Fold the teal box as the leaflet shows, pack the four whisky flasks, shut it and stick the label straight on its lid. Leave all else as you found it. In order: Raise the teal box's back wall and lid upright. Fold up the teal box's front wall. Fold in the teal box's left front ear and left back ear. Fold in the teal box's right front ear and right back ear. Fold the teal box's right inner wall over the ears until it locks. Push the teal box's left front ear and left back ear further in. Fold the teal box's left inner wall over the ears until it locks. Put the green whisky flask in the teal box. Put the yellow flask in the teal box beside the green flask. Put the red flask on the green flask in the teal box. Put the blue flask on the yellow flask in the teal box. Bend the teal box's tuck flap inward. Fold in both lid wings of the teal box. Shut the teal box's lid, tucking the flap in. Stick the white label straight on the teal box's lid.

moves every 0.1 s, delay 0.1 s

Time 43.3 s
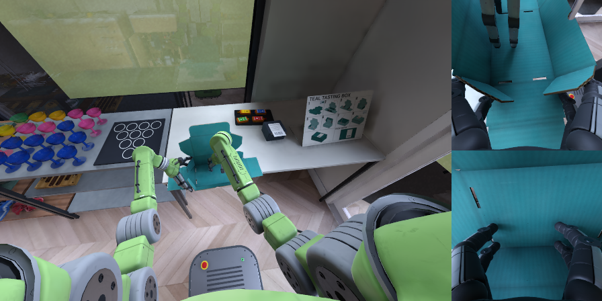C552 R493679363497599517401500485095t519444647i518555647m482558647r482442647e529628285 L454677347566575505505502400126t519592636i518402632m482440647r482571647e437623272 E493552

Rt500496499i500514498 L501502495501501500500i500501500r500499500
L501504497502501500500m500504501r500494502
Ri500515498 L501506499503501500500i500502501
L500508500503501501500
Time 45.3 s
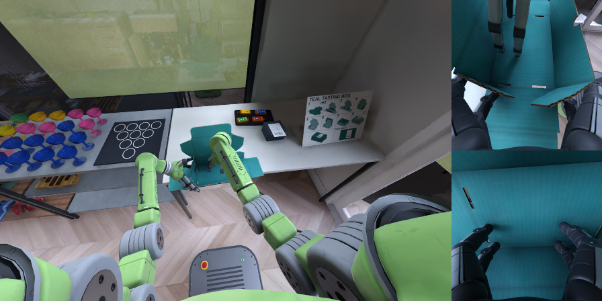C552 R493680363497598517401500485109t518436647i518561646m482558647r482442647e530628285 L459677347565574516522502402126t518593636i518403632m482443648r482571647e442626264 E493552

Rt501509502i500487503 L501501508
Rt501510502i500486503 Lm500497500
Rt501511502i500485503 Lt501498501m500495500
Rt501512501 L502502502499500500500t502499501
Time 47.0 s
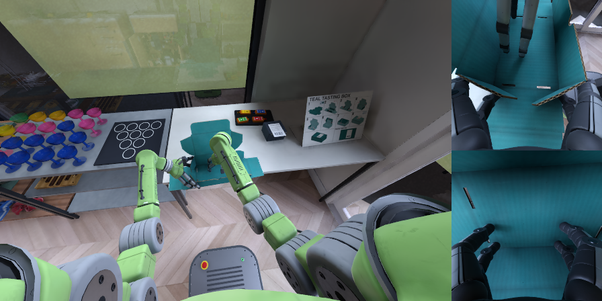C552 R493680363497598517401500485107t519440646i518562646m482558647r482442647e530628285 L459677349566574515522501402126t520587641i518405635m482447648r482566647e441625267 E493552

Rt500521502i500472503
Rt500521502i500472503 Li500510507
Rt500521501i500471503 Li500513508
Rt500521501i500471502
Ri500471502 Li500508505m500499500
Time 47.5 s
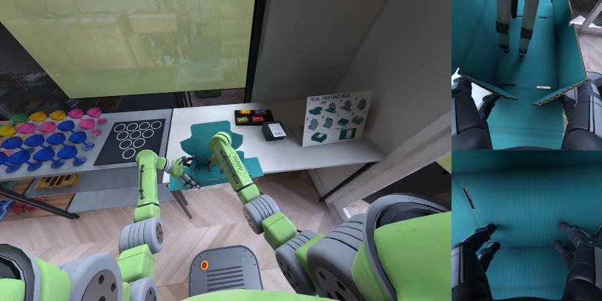C552 R493679363497598517401500486103t518442647i518561646m482558647r482442647e530628285 L459677350566574515522501402126t520587641i518409638m482446648r482566647e441625267 E493552

Ri500471502 Lt501498501i501503502
Li502501501m499502501
Rt501513501i500478501 Li502500500m499504501
Rt501508501i500483501
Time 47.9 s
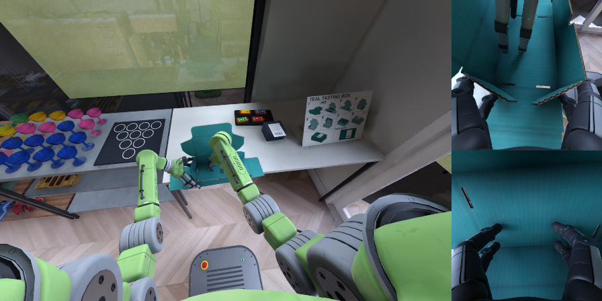C552 R493679363497598517401499486079t518453647i518548647m482558647r482442647e529628285 L459677350566574515522501402126t520586641i518411639m482444648r482566647e440625267 E493552

Rt501504501i500488501
Rt501500501i500494502 Li500502502
Rt500497501i500499502 Li500505503
Rt500495500i500503502 Li500507504
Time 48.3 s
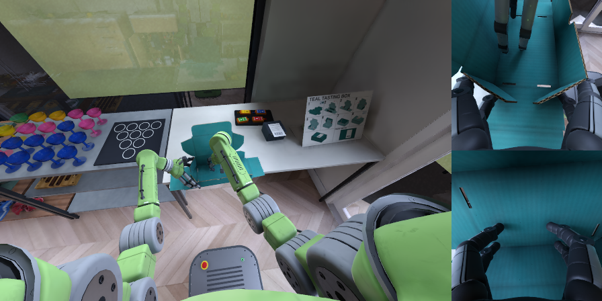C552 R493679363497598517401499486070t519455648i518540647m482558647r482442647e529628285 L459677350566574515521501402126t520586641i518411639m482446649r482566647e441625267 E493552

Rt500493500i500507502 Li500508504m500502500
Rt500490500i500511502
Rt500488500i500515501 Lt500498501
Rt500486499i500519501
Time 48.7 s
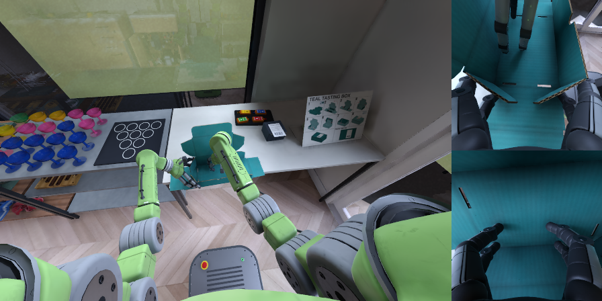C552 R493679363497598517401499486070t519454647i518540647m482558647r482442647e530628285 L459677350566574515521501402126t520586641i518415641m482446649r482566647e441625267 E493552

Rt500483499i500522500
Rt500485498i500525499
Rt500490499i500527499
Rt500492499i500529498
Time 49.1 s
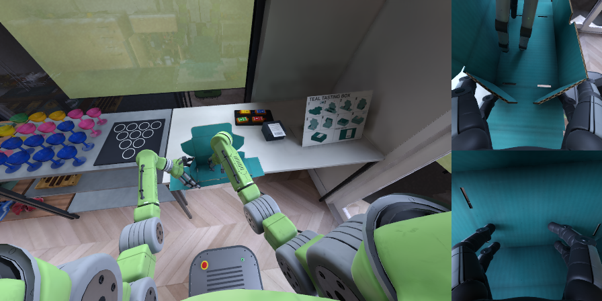C552 R493679363495598517401498486090t519438646i518544647m482558647r482442647e530628285 L459677349566574515522501402126t520586641i518415641m482446648r482566647e440625267 E493552

Ri500531497
Rt500498500i500534496 L501502501499501500500
Rt499500500i500535495 L502502501
R498519495t500502501i500524494 L504503502499502500500
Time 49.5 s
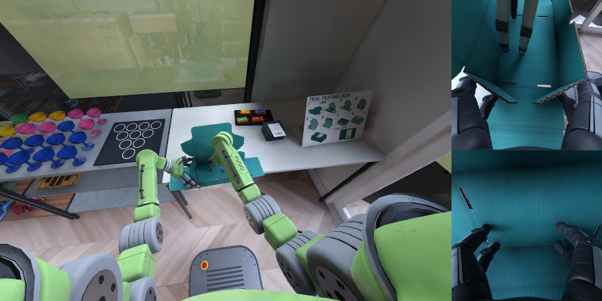C552 R493680363496598517401498486119t518432645i518567646m482558647r482442647e530628285 L459677349566574515521501402126t520586641i518415641m482446648r482566647e440625267 E493552

R498516495t501506502i500507497 L506504503
Rt501510503i500497501 L507506502499502500500i500505503
Rt501514503i500492502 L507509501i500506503m500499500
Rt502517503i500488503 L507513501
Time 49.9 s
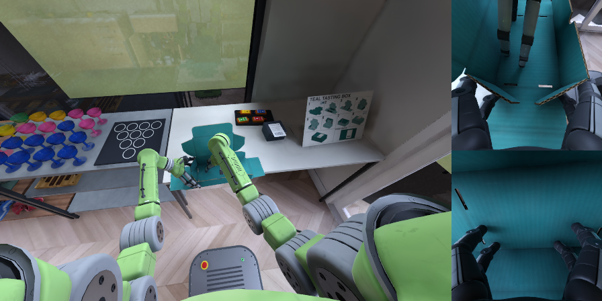C552 R493681363499598518401501486126t517427644i518580642m482557646r482442647e529628284 L460677350566574514520502402126t520586641i518415642m482447648r482567647e441625268 E493552

Rt502520504i500483504 L506516500i500507504m500500501r500498500
Rt502523504i500480505m500502500 L506516499i500506503r500495501
Rt502525504i500477506 L506516499r500492501
Rt502527504i500474506
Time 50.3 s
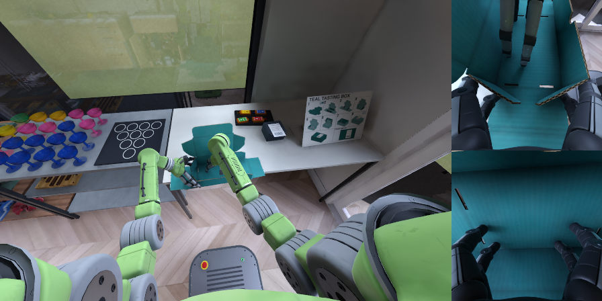C552 R493681363499598518401502486126t518429644i518576641m482558647r482442647e529628285 L460677352566574515520502402126t520587640i518418643m482449648r482568645e440625270 E493552

Rt501529503i500472506
Rt501529502i500470505
Rt501528502i500470505
R503516499t501518504i500477506m500506500r500493500
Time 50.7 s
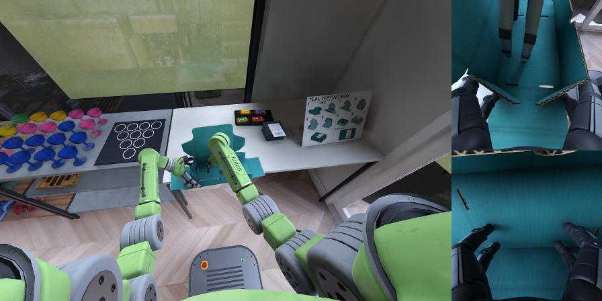C551 R492680363499598518401501486110t519440646i518567644m482558647r482442647e529628286 L460677352566574515520503402126t520587640i518418643m482448648r482568645e440625270 E493552

R507510502499499501500t501509505i500486507m500512500r500487500
R511503504499498501500t501500506i500495507m500516499r500483499
R513496506500498501500t500487500i500506502m500517495r500483495
R513487505t499473493i500519495m500517492r500483492
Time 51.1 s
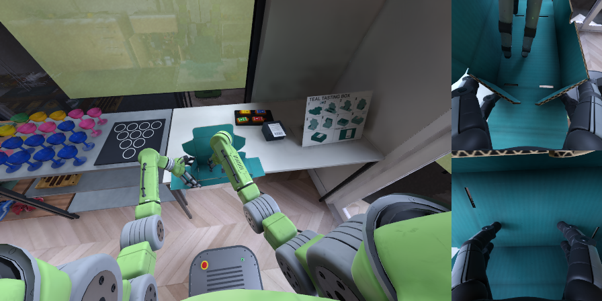C552 R495678364498599517401501484097t520447652i518560651m482573646r482427646e530627286 L460677352566574515520503402126t520586640i518419643m482448648r482568645e441625269 E493552

R509473499501499501500t499467485i500529486m500518489r500482489 L504516497497501500500
R505464491t499474486i500527485m500515491r500485491 Lr500495503
R504461488499500500500t499483490i500518488r500491494 Lr500493505
R507464488498503502500t499492494i500509493m500504497r500496497
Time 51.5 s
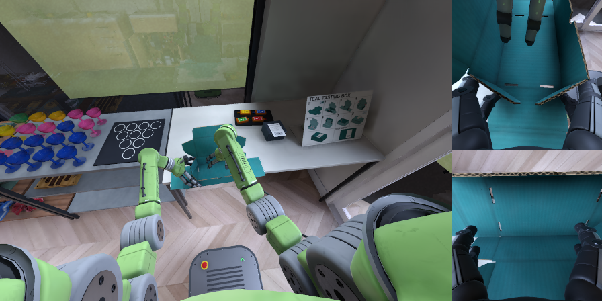C552 R498666361497598518401500483126t519411637i518588638m482592636r482408636e531626284 L460677351566574515519502402126t520586641i518419643m482448648r482568645e440625269 E493552

R519476491495510505500t500497497 Lr500492505
R530488494492517508500 Li500506503r500489504
R536494495491520510500 Li500507504r500488503
R538496495491521511500
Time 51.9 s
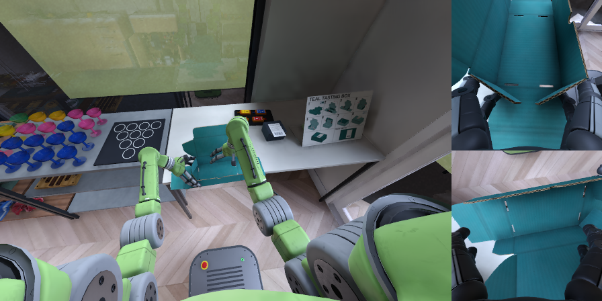C552 R508656357490599512400490501126t519406633i518594634m482594634r482406634e536621282 L460677352566574513518501402126t520586641i518420644m482449648r482568648e440624270 E493552

R539497495491521511500e519495496
R538497496491521511500e518495497 Le502506497
R538497496491521511500
R537498495491521510500
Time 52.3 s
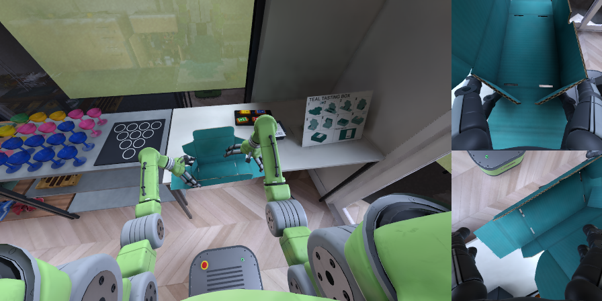C552 R524655354475597504409475535126t519406633i518594634m482594634r482406634e544619280 L460677352566574513518501402126t520586641i518421645m482448648r482567647e440625270 E493552

R536498496490521510500
R533500498490521510500
R522507503488520508500
R512514507486519506500
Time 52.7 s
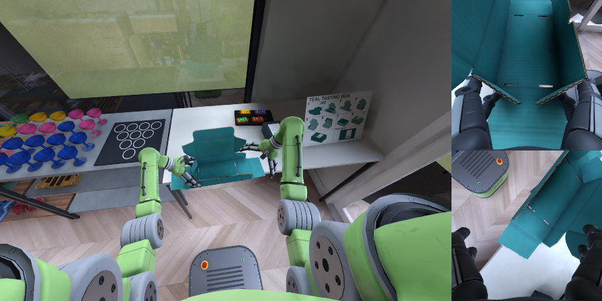C552 R539654352461592501430470565126t519406633i518594634m482594634r482406634e551615278 L460677352566574513518501402126t520586641i518421645m482448648r482567647e440625270 E493552

R507517510485520505500
R505519510485520505500
R506519510486520505500
R505518510486519505500
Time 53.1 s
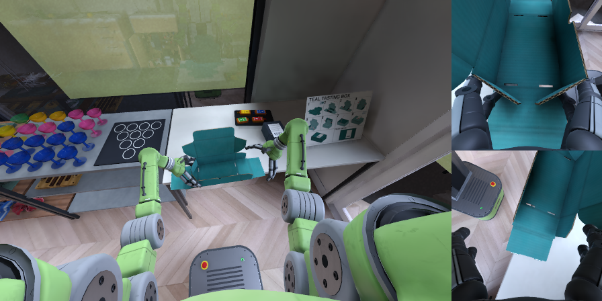C552 R541661355452588493456483588126t519406633i518594634m482594634r482406634e555612284 L460677351566574513518501402126t520586641i518422645m482448648r482567647e440625270 E493552

R505518510486519505500
R503520512488517504500
R498523516493510502500e504509516 Le502504497
R491523517498504501500e500511514 Le502503497
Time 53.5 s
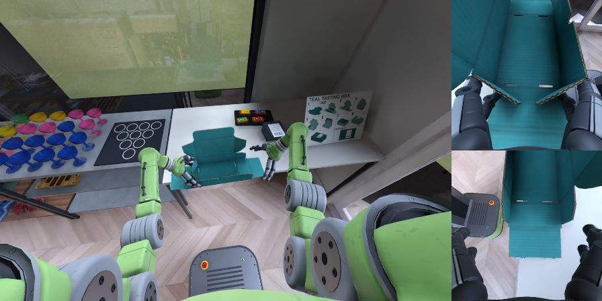C552 R543669360444582490481499598126t519406633i518594634m482594634r482406634e559611292 L460677351566574513519501402126t520586641i518422645m482448648r482567647e440625270 E493552

R485517510
R480509501
R478505497
R480503497
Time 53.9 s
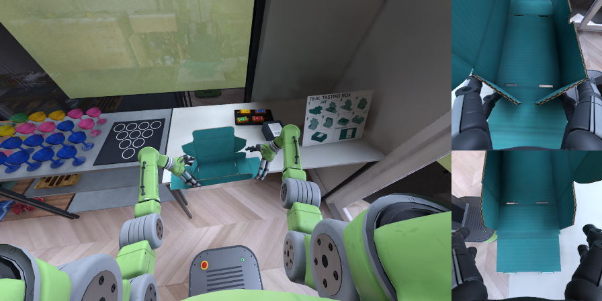C552 R536674363443582490483500599126t519406633i518594634m482594634r482406634e557614295 L460676351566574514519501402126t520586641i518422646m482448648r482567647e440624269 E493552

R488503498
hold
hold
hold
hold
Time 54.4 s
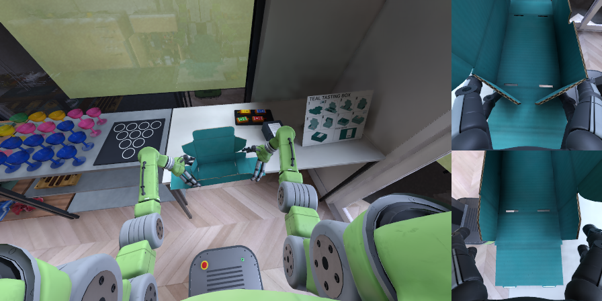C552 R532675362443582491483499599126t519406633i518594634m482594634r482406634e555615293 L460676351566574514519501402126t520586641i518422646m482448648r482567647e440624270 E493552

hold
R499502503
hold
hold
hold
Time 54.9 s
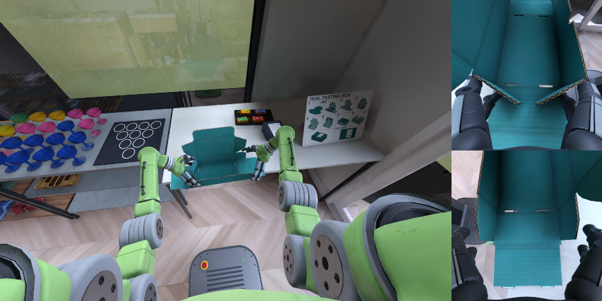C552 R532675362443582491483499599126t519406633i518594634m482594634r482406634e555615293 L460676351566574514519501402126t520586641i518422646m482448648r482567647e440624270 E493552

Rt500500502i500494506m500494506r500508506
Rt500512510i500482510m500482510r500519510
Rt500519512i500481510m500481510r500519510
Rt500516510i500480509m500480509r500520509
Rt500517508i500480507m500480507r500520507
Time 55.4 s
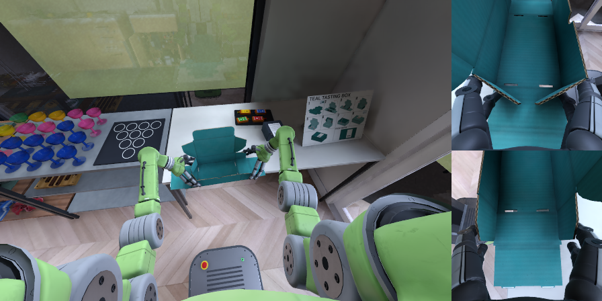C552 R532675362443582491483499599126t519419643i518578643m482578643r482423643e555615293 L460676351566574514519501402126t520586641i518422646m482448648r482567647e440624270 E493552

Rt500513506i500479506m500479506r500521506
Rt499512505i500479505m500481504r500519504
Rt499509503i500479504m500485502r500514502
Rt499505501i500479502m500489500r500510500
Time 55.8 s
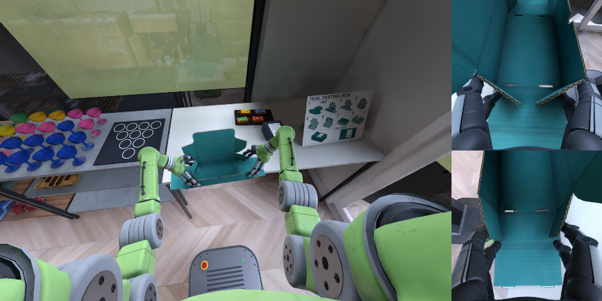C552 R532675362443582491483499599109t518434650i518559649m482555650r482446650e555615293 L460676351566574513519501402126t520585641i518424647m482448648r482567647e440624270 E493552

Rt500501499i500479501m500492499r500508499
Rt500499498i500481500m500493499r500507499
Rt501501498i500486499m500493498r500506498
Rt501507500m500493498r500506498
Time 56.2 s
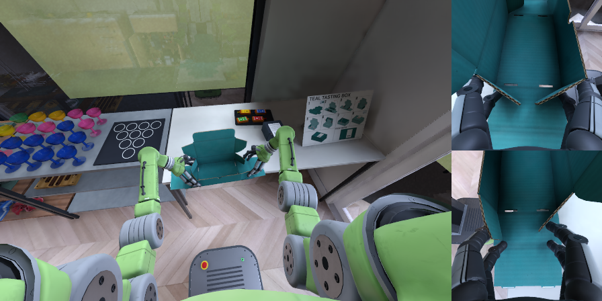C552 R532675362443582491483499599088t518435649i518539651m482544649r482456649e555615293 L460676351566574513519501402126t520585641i518424647m482448648r482567647e440624270 E493552

Rt500513500m500494498r500506498
Rt500525501m500496498r500505498
Rt500531500
Rt500535497
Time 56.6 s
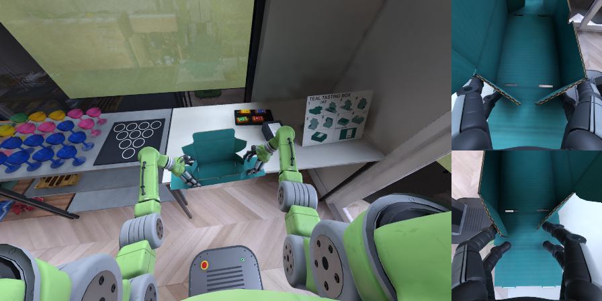C552 R532675362443582491483499599067t518452649i518534650m482537647r482463647e555615293 L460676351566574514519501402126t520585641i518424647m482448648r482567647e440624270 E493552

Rt500529494
Rt500517492
Rt500501493
hold
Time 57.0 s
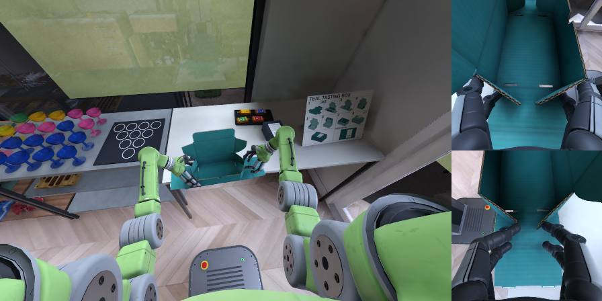C552 R532675362443582491483499599034t518484643i518534650m482536646r482464646e555615293 L460676351566574514519501402126t520585641i518424647m482448648r482567647e440624270 E493552

hold
hold
hold
R490501499
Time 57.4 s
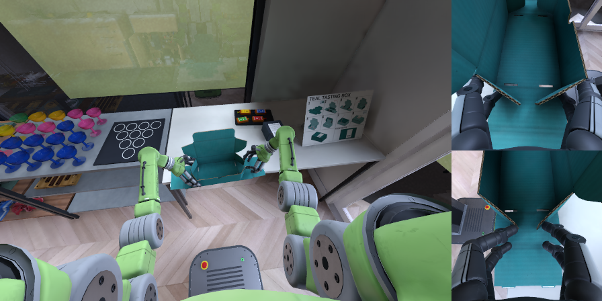C552 R532675362443582491483499599039t518479640i518534650m482536646r482464646e555615293 L460676351566574514519501402126t520585641i518424647m482448648r482567647e440624270 E493552

R480502498
R476502497
R475501497
R476501497
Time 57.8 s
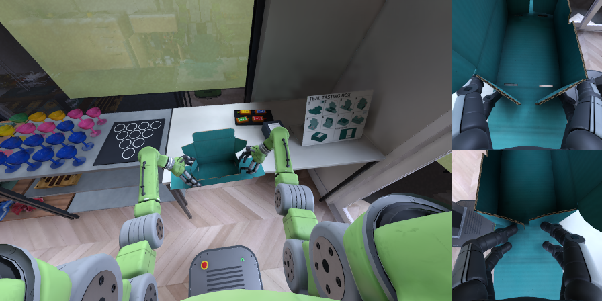C552 R524676361444582491483499599036t518479639i518531650m482536646r482464646e552616291 L460676351566574514519501402126t520585641i518424646m482448648r482567647e440624270 E493552

R476501497
R476501497
R478502497
R487502499
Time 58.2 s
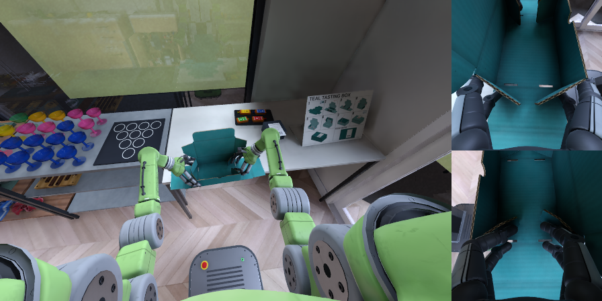C552 R514676359444582491483500599036t518479639i518531650m482536646r482464646e548617289 L460676351566574514519501402126t520586641i518424646m482448648r482567647e440624270 E493552

R495501501
hold
hold
R520501505t500492507i500490497m500497500r500503500
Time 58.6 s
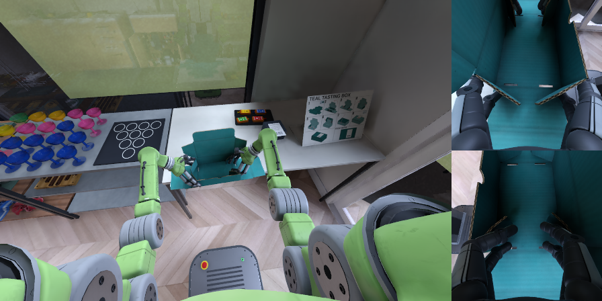C552 R512676359443582490483500598036t518479640i518531650m482536646r482464646e547617289 L460676351566574514519501402126t520586641i518424646m482448648r482567647e440624270 E493552

R540500509t500498507m500492500r500508500
R546499509501499500500t500502505m500488500r500512500
R543499505503496501500t500502501m500488500r500512500
R534498497508488504500t500503500m500495500r500505500
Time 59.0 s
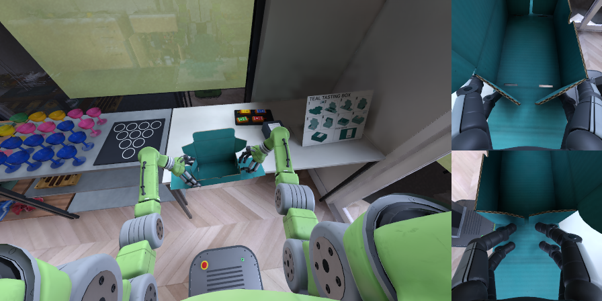C552 R528675361443582491481498598028t518477646i518522647m482528646r482473647e552616292 L460676351566574514519501402126t520586641i518424646m482448648r482567647e440624270 E493552

R524497490514481506500m500496500r500504500
R518496486516478507500t500507499i500490497m500492498r500509498
R516495484517477507500t500518493i500472488m500473490r500527489e507508489 Le501504498
R515496484518477507500t500501500i500498499m500498500r500503500
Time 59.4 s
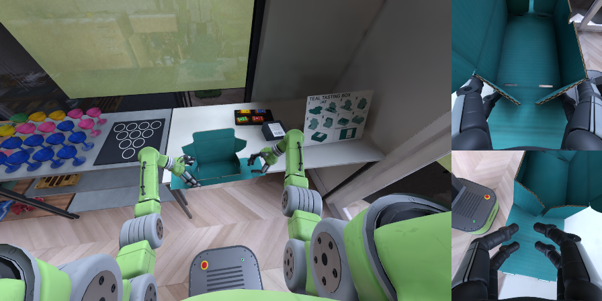C552 R538673357438578491456475586019t518482646i518516646m482519645r482481646e557616289 L460676351566574514519501402126t520586641i518424646m482448648r482567647e440624270 E493552

R514499485518477508500t500494502i500510503m500506503r500493503
R511501486519477508500m500513505
R509503485520478508500
R508503485520478508500
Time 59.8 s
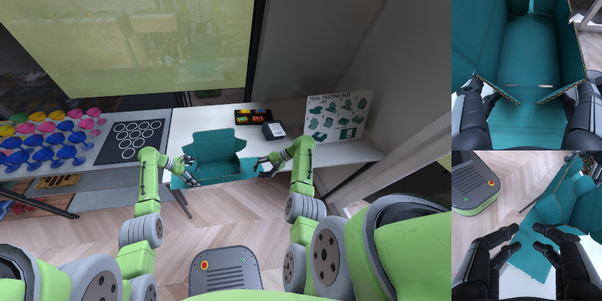C552 R544672349432573491436447555023t518480646i518519646m482519646r482481647e560620284 L460676351566574514519501402126t520586641i518424646m482448648r482567647e440623270 E493552

R508503485520479507500
R508504485520479507500
R508505486519479508500
R507507489517481507500e504500498
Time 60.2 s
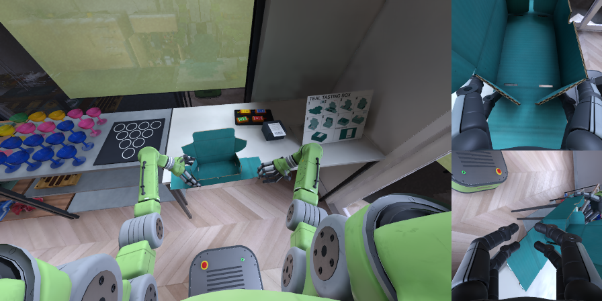C552 R547673342427567490432428513025t518479646i518521647m482521647r482480647e561623279 L460676352566574514519501402126t520586641i518424646m482448648r482567647e440623270 E493552

R505512491513485505500e504499500
R502521496507492503500e502499501 Le502510497
R501526501
R500517502
